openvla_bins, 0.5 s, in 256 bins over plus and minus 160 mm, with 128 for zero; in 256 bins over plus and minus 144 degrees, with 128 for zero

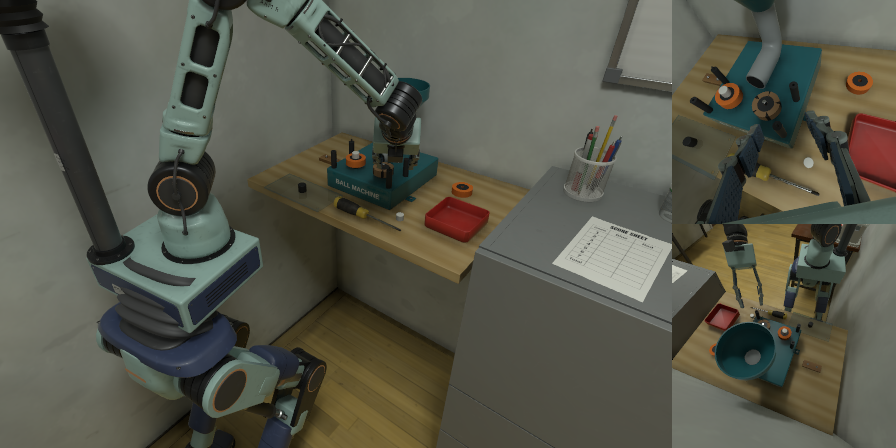R 144 -152 1057, 11 22 97, 99 6 -13, 63. Base. Camera 1425, -2 -82 -57

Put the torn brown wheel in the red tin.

114 108 178 128 125 126 124 128 128 128
